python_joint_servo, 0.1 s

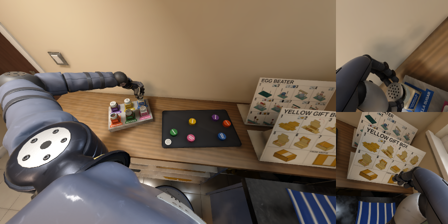R joints 58 105 -33 132 -86 73 -146, 378 -381 370, 0 0 -100, 100 0 0, 96, tips 15 -12 123, 21 106 124, 4 106 125, -13 107 122, -28 104 102. L joints 87 88 -109 101 59 -38 44, 490 522 115, 0 0 -100, -97 -25 0, 31, tips 15 -22 125, 24 -67 126, 6 -68 125, -10 -43 56, -22 -42 51. Torso joints 839. Base. Head 34 50. Camera 114 42 635, 53 35 -77, 55 -83 0
right.servo_j([1.018, 1.833, -0.572, 2.300, -1.508, 1.271, -2.542])
right.gripper.move(0.096)
right.move_thumb(0.015, -0.012, 0.123)
right.move_index(0.021, 0.106, 0.124)
right.move_middle(0.004, 0.106, 0.125)
right.move_ring(-0.013, 0.107, 0.122)
right.move_little(-0.028, 0.104, 0.102)
left.servo_j([1.527, 1.542, -1.899, 1.755, 1.025, -0.669, 0.776])
left.gripper.move(0.031)
left.move_thumb(0.015, -0.022, 0.125)
left.move_index(0.024, -0.067, 0.126)
left.move_middle(0.006, -0.068, 0.125)
left.move_ring(-0.010, -0.043, 0.056)
left.move_little(-0.022, -0.042, 0.051)
torso.move(0.839)
base.move(0.000, 0.000, 0.000)
head.move(0.585, 0.879)

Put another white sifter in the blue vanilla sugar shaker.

right.servo_j([1.019, 1.834, -0.572, 2.300, -1.508, 1.271, -2.543])
left.servo_j([1.517, 1.536, -1.904, 1.749, 1.011, -0.656, 0.791])
left.gripper.move(0.016)
left.move_thumb(0.016, -0.033, 0.122)
left.move_index(0.024, -0.062, 0.124)
left.move_middle(0.006, -0.062, 0.123)
left.move_little(-0.021, -0.042, 0.051)
head.move(0.584, 0.879)
